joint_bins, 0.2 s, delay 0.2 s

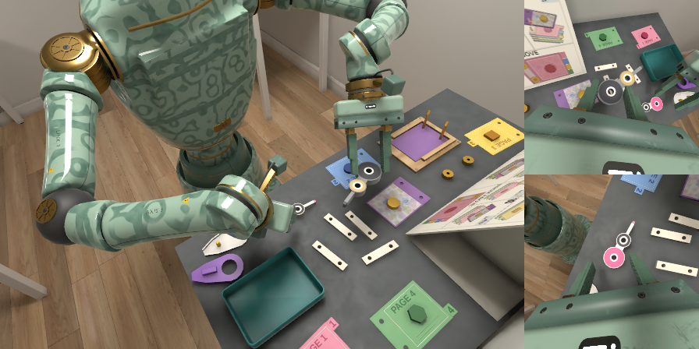R joints 81 35 -67 90 -114 105 -99, 516 -102 55, -24 45 -86, 89 46 0, 62. L joints 87 36 -69 108 -143 78 10, 607 59 138, 53 -44 -73, -63 -78 2, 44. Torso joints 216. Camera 806 -282 596, -55 32 -77, 63 77 -13

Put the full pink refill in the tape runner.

124 126 127 128 126 123 130 143 128 128 128 128 128 128 128 78 128
